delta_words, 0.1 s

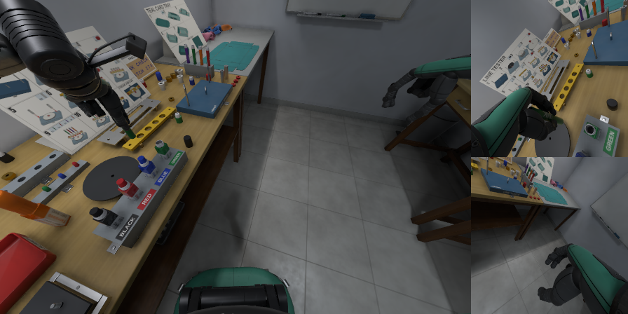R 410 227 336, 0 100 0, -23 0 97, 47, tips 15 16 125, 24 77 125, 6 78 125, -9 41 66, -21 39 60. L -278 255 311, 0 100 0, 62 0 -79, 7, tips 15 -36 124, 23 -57 125, 6 -60 125, -10 -43 56, -22 -42 51. Base. Camera 427, 0 78 63, 100 -1 0

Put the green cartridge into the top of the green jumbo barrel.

R right 0 close 1t500500500i500500500m500499500r500500500l500500500 L right 44 up 1 near 1 cw 7 close 7t500489496i499504499m500506497r500500500l501500500 B500500500
